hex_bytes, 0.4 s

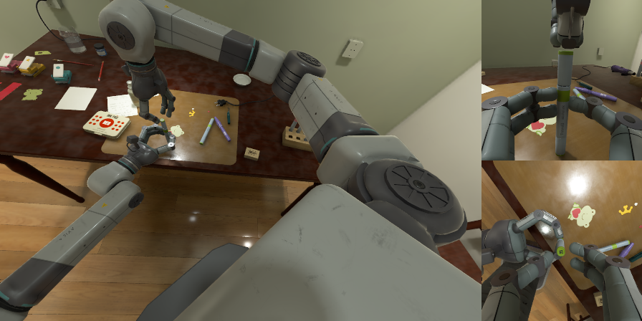R -190 414 407, 2 100 3, 48 -3 88, 21, tips 0 -20 146, 12 18 147, -12 19 146. L -188 493 415, 48 -1 88, 88 1 -48, 10, tips 0 15 130, 12 -12 129, -12 -12 129. Camera 581, 12 84 53, 99 -14 0

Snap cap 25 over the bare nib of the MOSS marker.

7FC8E483487A8047FCD43800800800800800800800800800800800800800800800FFF800800800800800800800800800
